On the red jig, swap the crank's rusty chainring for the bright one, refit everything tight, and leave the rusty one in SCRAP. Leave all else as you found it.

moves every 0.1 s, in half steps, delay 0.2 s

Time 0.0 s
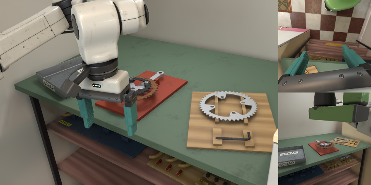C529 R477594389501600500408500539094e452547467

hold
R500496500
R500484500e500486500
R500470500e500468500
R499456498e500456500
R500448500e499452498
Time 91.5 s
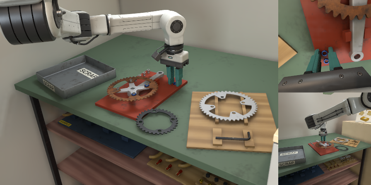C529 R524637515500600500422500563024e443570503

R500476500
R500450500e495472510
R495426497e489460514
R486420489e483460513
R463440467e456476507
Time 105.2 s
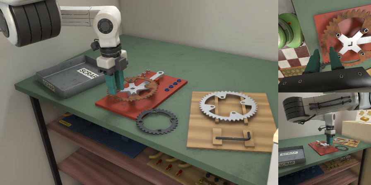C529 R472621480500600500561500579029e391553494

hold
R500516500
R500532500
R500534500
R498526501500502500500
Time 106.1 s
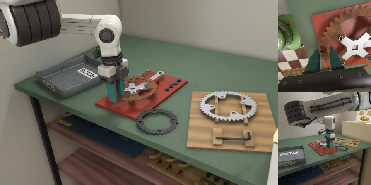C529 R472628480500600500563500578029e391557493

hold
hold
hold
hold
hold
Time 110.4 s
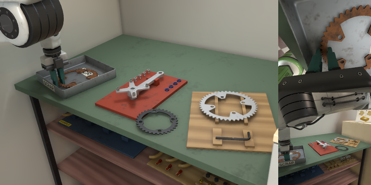C529 R407639537498600498577502563019e367553472

hold
hold
hold
R500476500500496500500
R500450500500490500500
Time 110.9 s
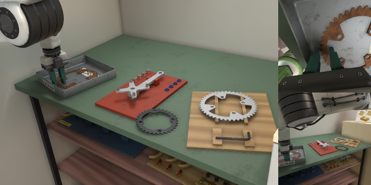C529 R407638537499600498577502563028e366553472

R503426497500478500500
R513420494500468500500e491450498
R539438484500464500500
R565466473500464500500
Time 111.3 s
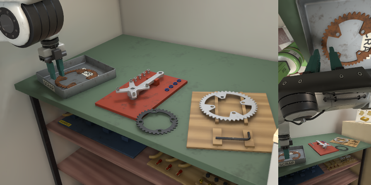C529 R408627537499600499569501572028e365548471

R587486462500462500500
R596494459501462502500
R598500459498462501500e529502535
R598500459498462501500
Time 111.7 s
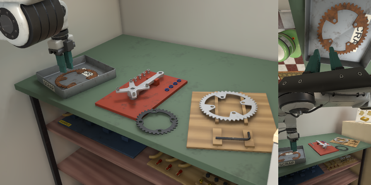C529 R422620530500600499547501588028e366543473

R598500457500462500500
R600500458500462500500
R600500458500462500500e546510545
R598500459500462500500e553508547
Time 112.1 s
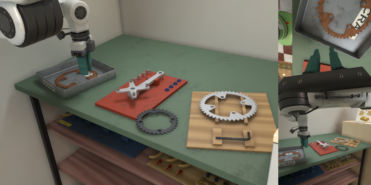C529 R443621521499600499522501598028e373544480

R598500459500462500500
R598498459500462500500
R598498459500462500500
R598500459500460500500
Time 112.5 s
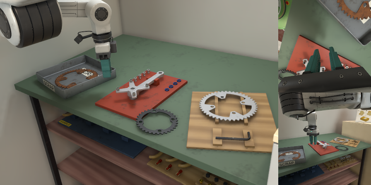C529 R462621514500600499498501600028e384547490

R598500459500462500500e587516541
R600500456500462500500e590514538
R598498459502462499500e595516533
R598500459502462499500e593518527
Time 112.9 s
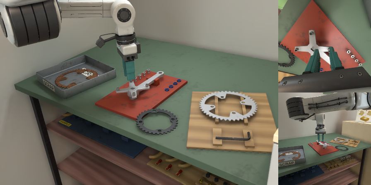C529 R483621505500600499470501595028e401551499

R598500459500462500500e598518521
R598500459500462500500e603516516
R598498459500462500500e603518509
R598498457500462500500e601516504
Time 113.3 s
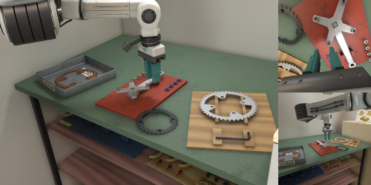C529 R506621495500600499442500582028e422554505

R596500459502462499500e604508499
R598500459502462499500
R596500459502462499500
R587502462499466498500
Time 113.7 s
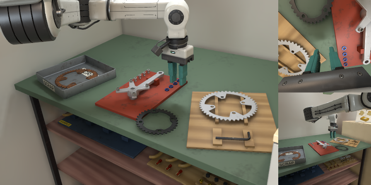C529 R527621486500600500422500563028e444557506

R557512475499474498500
R526522488500480500500
R508518498
hold
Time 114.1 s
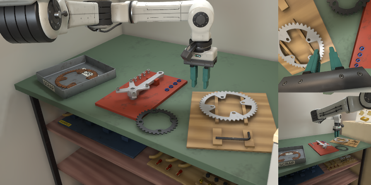C529 R542622479500600500410500544028e462560503

hold
hold
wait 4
R501516498
R505534494e505512494
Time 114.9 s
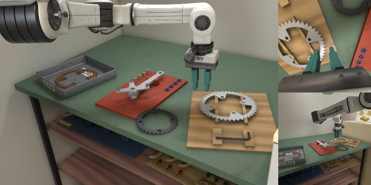C529 R543624479500600500409500541028e463562502

R508546491499498498500e506518492
R506546492
R505538494
R501526498
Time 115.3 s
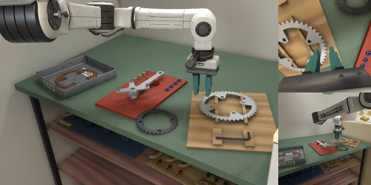C529 R544630478500600500409500541028e464564501

hold
R500502500
hold
R500500500500500500472
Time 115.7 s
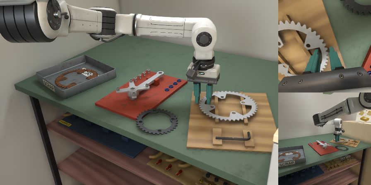C529 R544636478500600500408501540028e465567500

hold
hold
hold
hold
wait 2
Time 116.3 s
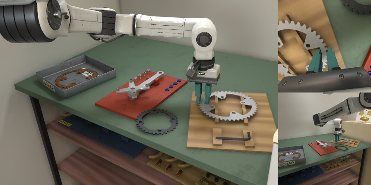C529 R544636478501600500408501540018e465567500

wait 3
R500484500
R500466500
R500440500
R494426502e496462514
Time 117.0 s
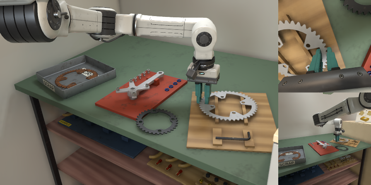C529 R544635478500600500408501540017e465567500

R472432510e472464519
R446452522e446470522
R420474532
R404490536
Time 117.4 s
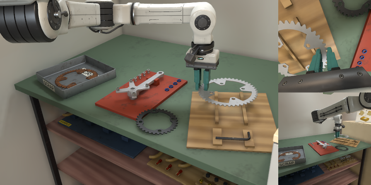C529 R542622479501600500408501540017e462560503

R397498541
R397500541
R397500541e391492497
R397500541e391488490
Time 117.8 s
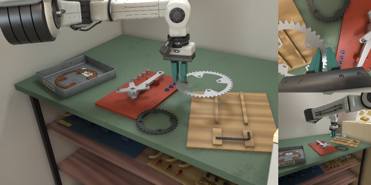C529 R523619486501600500409501540017e442559506

R397500541e393486483
R397500541
R397498541
R397498541
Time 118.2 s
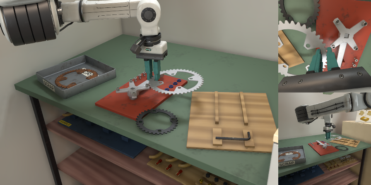C529 R501619495501600500409501540017e419557504

R401500539
R407500538e417484460
R425498530
R448498522
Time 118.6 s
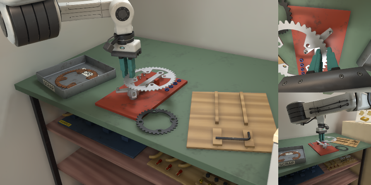C529 R482619503501600500409501540017e397556496

R474500510
hold
hold
hold
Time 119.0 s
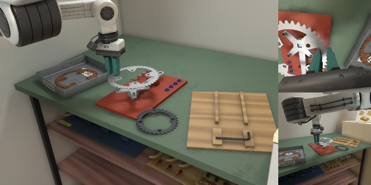C529 R468619509500600500409500540017e387554491

hold
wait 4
R497512490
R494522481
R492526481
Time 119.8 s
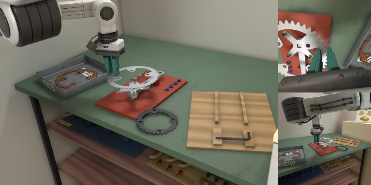C529 R468619509500600500408500540017e387554491

R494522485
R497516490
R499510498
R500508500
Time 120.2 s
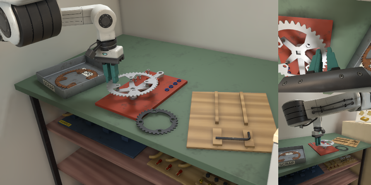C529 R466624505500600500409500540017e386557489

R500508500
hold
hold
hold
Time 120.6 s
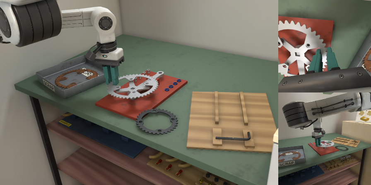C529 R467626505501600499409501540017e386558489

R501500502
hold
R498496501
hold
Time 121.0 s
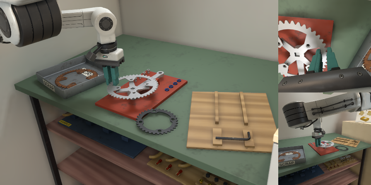C529 R467626505500600500409500540017e386558489

R498498499
hold
R501500496
R503500497
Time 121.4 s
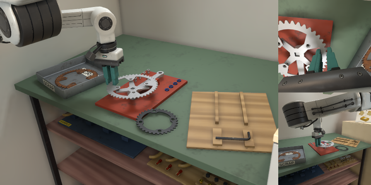C529 R466626505500600500409500540017e386558489

hold
R502498501
R501498502
hold
